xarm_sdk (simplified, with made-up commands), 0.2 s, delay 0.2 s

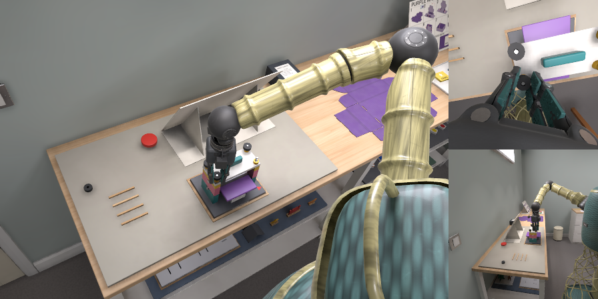R 572 -218 182, 0 0 -100, -61 -80 0, 23. Base. Camera 130 248 1097, 43 -46 -78, -65 -76 10
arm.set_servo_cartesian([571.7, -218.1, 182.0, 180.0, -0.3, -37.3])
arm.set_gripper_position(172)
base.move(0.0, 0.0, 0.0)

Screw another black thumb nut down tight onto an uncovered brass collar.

arm.set_servo_cartesian([571.2, -217.7, 180.9, 180.0, -0.2, -81.9])
arm.set_gripper_position(102)
